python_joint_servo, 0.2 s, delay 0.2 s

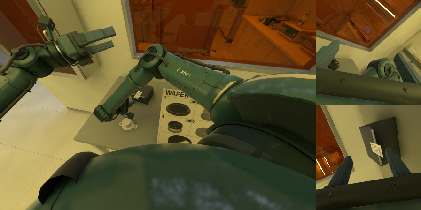R joints 87 1 -130 79 -126 106 58, 527 -166 966, 46 -80 -38, -16 34 -92, 65. L joints 73 21 -65 87 -35 33 -34, 488 -125 1284, -3 -100 9, -84 8 54, 110. Torso joints 490. Base. Head -34 51. Camera 93 -42 1413, 53 -35 -77, -56 -83 0
right.servo_j([1.516, 0.024, -2.263, 1.376, -2.196, 1.853, 1.020])
right.gripper.move(0.065)
left.servo_j([1.266, 0.366, -1.139, 1.526, -0.609, 0.578, -0.594])
left.gripper.move(0.110)
torso.move(0.490)
base.move(0.000, 0.000, 0.000)
head.move(-0.590, 0.882)

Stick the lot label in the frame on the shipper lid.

right.servo_j([1.493, -0.034, -2.286, 1.311, -2.198, 1.867, 0.965])
left.servo_j([1.276, 0.361, -1.141, 1.525, -0.610, 0.573, -0.585])
